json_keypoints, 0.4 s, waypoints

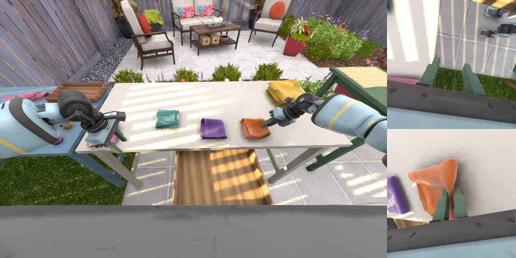R 614 -383 825, 21 39 -89, 1 -92 -40, 10. L 439 289 912, 0 -17 -99, -100 1 0, 45. Base. Head 0 52. Camera 162 0 1361, 62 0 -78, 0 -100 0
{"right": {"points": [588.7, -430.3, 932.5, 614.4, -369.3, 831.2, 614.5, -396.9, 819.1]}, "left": {"points": [438.8, 309.7, 1029.8, 406.7, 289.3, 911.5, 471.5, 288.8, 911.7]}, "base": [0.0, 0.0, 0.000], "head": [-0.001, 0.899]}

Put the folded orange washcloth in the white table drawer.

{"right": {"points": [570.6, -374.2, 1028.4, 596.5, -324.8, 921.3, 596.7, -350.8, 912.9]}, "left": {"points": [438.8, 309.7, 1029.4, 406.6, 289.3, 911.1, 471.4, 288.8, 911.3]}, "head": [0.001, 0.898]}
